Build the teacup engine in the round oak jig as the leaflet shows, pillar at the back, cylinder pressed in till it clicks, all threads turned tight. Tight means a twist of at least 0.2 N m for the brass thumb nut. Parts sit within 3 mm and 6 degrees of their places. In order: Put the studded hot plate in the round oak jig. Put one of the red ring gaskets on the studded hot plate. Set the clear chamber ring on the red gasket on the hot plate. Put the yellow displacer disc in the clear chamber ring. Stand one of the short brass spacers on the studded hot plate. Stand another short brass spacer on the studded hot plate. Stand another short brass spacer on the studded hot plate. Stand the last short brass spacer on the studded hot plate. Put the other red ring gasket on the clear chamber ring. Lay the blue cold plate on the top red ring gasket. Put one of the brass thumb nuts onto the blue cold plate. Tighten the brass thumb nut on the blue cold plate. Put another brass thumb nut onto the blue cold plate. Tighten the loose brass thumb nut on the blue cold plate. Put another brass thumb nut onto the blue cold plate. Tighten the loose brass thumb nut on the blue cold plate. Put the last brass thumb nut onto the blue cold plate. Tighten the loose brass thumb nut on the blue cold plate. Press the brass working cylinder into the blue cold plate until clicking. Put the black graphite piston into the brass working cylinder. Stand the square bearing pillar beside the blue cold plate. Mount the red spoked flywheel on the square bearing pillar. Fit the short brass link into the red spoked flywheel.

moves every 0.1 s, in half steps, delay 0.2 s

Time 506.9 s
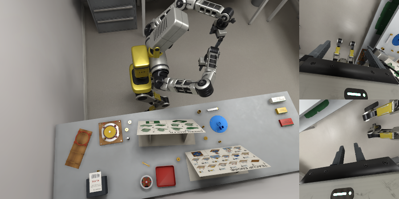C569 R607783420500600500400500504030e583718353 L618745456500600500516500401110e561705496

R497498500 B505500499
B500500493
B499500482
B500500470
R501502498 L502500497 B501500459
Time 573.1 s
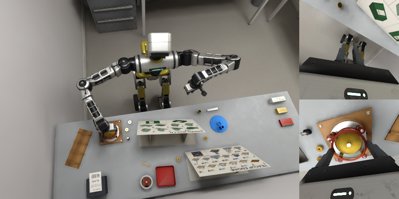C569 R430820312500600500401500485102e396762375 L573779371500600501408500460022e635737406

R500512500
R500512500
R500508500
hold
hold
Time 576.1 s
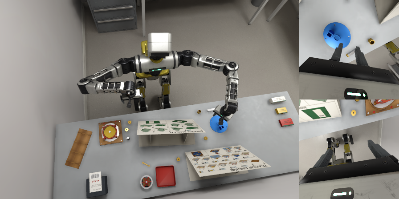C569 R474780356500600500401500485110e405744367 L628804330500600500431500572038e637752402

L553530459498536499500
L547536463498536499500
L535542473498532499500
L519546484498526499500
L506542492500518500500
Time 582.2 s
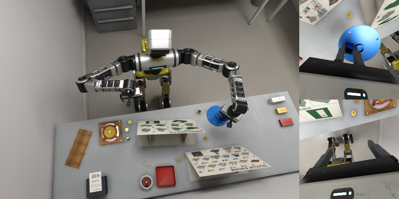C569 R474769356500600500401500485110e406734367 L619763322500600500421500561024e627730390

R499460502e500460500 L500460500e500460500
R500462500e500460500 L500460500e500460500
R500462500e500460500 L500460500e500460500
R500460500e500460500 L500460500e500460500
R500466500e500462500 L500464500e500462500
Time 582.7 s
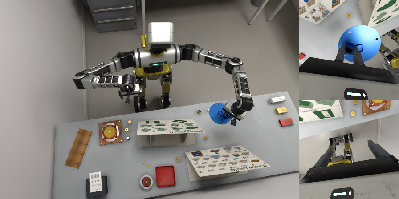C569 R474759356500600500401500485110e406722367 L619753322500600500421500561024e627718390

R500478500e498470499 L500476500e502470501
hold
hold
hold
hold
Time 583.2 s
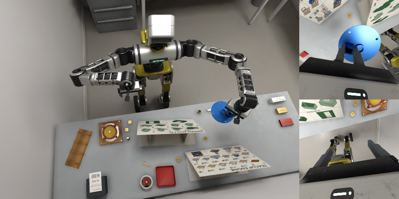C569 R474753356500600500401500485110e405717367 L619747322500600500421500561024e628713391

L499496502
B500500499
B500500495
B500500488
B500500479
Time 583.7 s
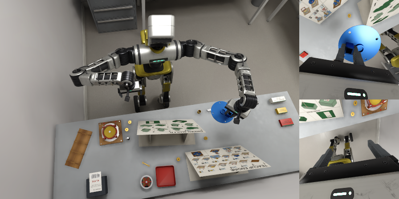C569 R474753356500600500401500486110e405717367 L618747322500600500421500561024e628713390

L498498499 B500500471
R497500500 B500500464
B500500458
L497498500 B500500451
B500500445
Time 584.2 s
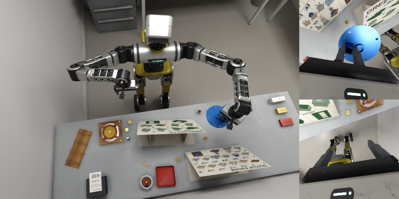C569 R465753361500600500400500497110e398717381 L604747310500600500429500570024e621713377

B500500440
L498498499 B500500435
B500500430
R499500502 B500500426
B500500423
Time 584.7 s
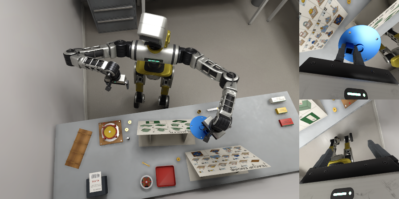C569 R450753373500600500402500518110e388717409 L576747293500600500445500584024e604712352

L499498502 B500500420
B500500419
B500500418
B500500418
B500500419
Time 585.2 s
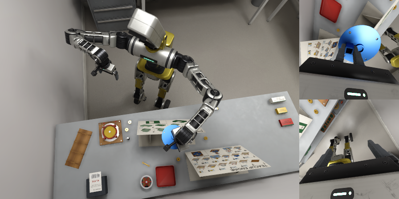C569 R433753397500600500413500550110e386717449 L525747280501600500476500597024e575712329

B500500420
B500500422
B500500425
B500500429
B500500433
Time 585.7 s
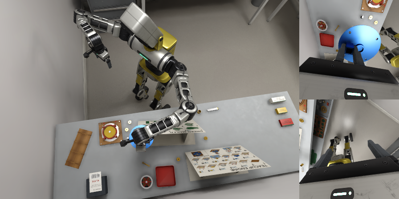C569 R425753423500600500432500573110e396717486 L478747284500600500506500600024e540712315

B500500438
B500500444
L503500500 B500500450
B500500456
B500500462
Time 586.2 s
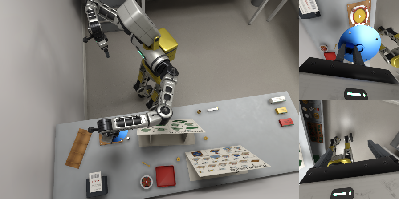C569 R425753443500600500451500587110e411717511 L445747296500600500529500596024e512712312

B500500470
R500500497 B500500478
L501498498 B500500485
L504498498 B500500493
L503498500
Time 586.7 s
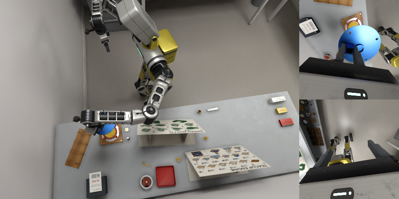C569 R426753452500600500460500592110e419717521 L430747304500600500539500592024e499713312

hold
hold
hold
L500522500500494500500
L503548500500488500500
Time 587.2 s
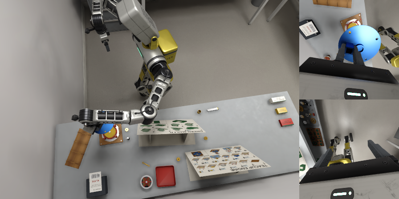C569 R426753452500600500460500592110e419717522 L430747304500600500538500592024e499713312

L504572498501482498500
L501588498501478498500
L501600498500474500500
L503606500502472501500e513532490
L503608500502472501500
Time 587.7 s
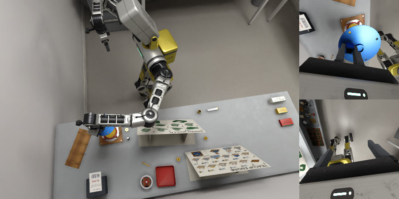C569 R426753452500600500460500592110e419717522 L431771303501600500519500598024e502721309

L503606500500474500500
L503606500500474500500
L503598500500474500500
L503584500500478500500
L500570500502484501500e493520502
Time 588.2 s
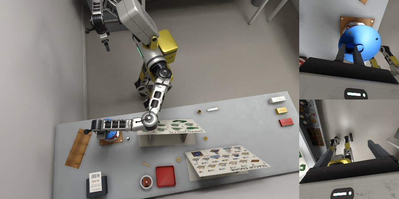C569 R426753452500600500460500592110e419717522 L431797303501600500495500600024e502732308

L500552500502488501500
L500534500500492500500
L500516500
hold
hold
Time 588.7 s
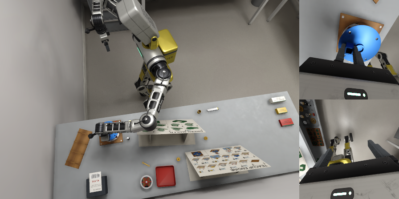C569 R426753452500600500460500592110e419717522 L431810303501600500485500599024e501736308

L502498501
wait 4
L500500500
L499502502
L499506502
L499508502
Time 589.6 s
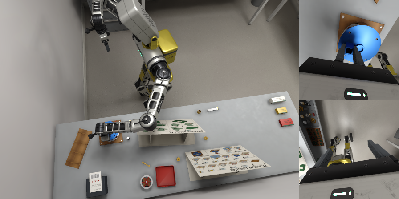C569 R426753452500600500460500592110e419717522 L431811303501600500485500599024e501736308

L500510500
L500510500
L500508500
L500508500
L500510500
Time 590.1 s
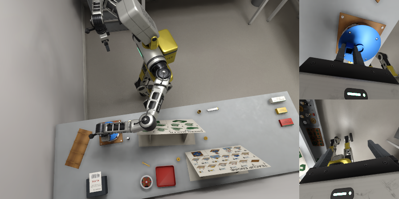C569 R426753452500600500460500592110e419717522 L431813303500600500485500599024e500737308

L500510500
L500508500
L500508500
L500508500
L500508500
